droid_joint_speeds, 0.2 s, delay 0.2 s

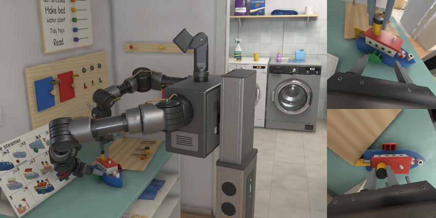R joints 98 -13 -112 65 -71 17 96, 542 59 119, 0 0 -100, -96 28 0, 27. L joints 85 41 -125 87 -9 41 -126, 525 160 69, -13 -84 -53, -99 15 0, 72. Torso joints 637. Base. Camera -526 1385 792, 46 -85 -26, -88 -48 -2

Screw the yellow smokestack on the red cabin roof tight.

[-0.05, 0.00, 0.13, -0.05, -0.14, -0.09, 1.92, 1.00, 0.02, 0.01, 0.00, 0.02, -0.01, 0.00, 0.01, 0.34, -0.009, 0.000, 0.000, 0.00]
